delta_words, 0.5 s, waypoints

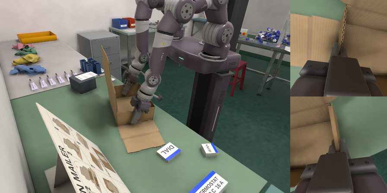R -109 506 905, -45 88 -16, -32 1 95, 14. L -41 526 670, -36 93 -11, -31 0 95, 7. Base. Camera 545, 1 51 86, 100 -2 0

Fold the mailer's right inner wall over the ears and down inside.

R down 13 away 1 tipaway 0 close 2 L right 3 down 6 near 1 tipnear 1 tipleft 1 open 15 B500500500
